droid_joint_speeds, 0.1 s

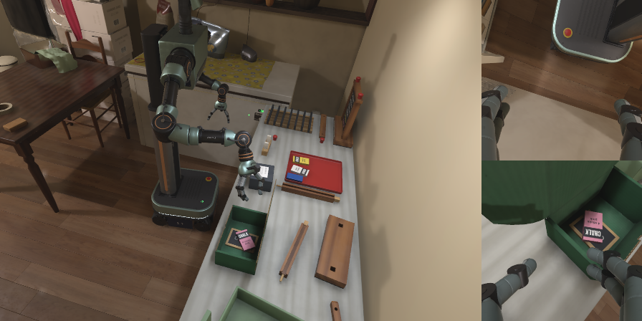R joints -3 66 97 33 -77 149, 479 -638 954, 29 -49 -82, -76 -64 11, 62, tips 0 -40 145, 12 39 146, -12 39 147. L joints -38 26 109 29 -74 17, 180 321 678, -9 -10 -99, -98 -18 11, 126, tips 0 75 145, 12 -74 147, -12 -74 147. Torso joints 742. Base. Camera 452 -1456 1831, -3 76 -65, 99 11 8

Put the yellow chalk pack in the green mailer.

[0.33, -0.71, 0.36, -0.52, -0.51, -0.44, 0.51, 0.000, 0.000, 0.000, 0.000, 0.000, 0.000, 0.000, 0.000, 0.000, 0.00, 0.00, 0.00, 0.00, 0.00, 0.00, 0.00, 0.000, 0.000, 0.000, 0.000, 0.000, 0.000, 0.000, 0.000, 0.000, 0.000, 0.000, 0.000, 0.00]
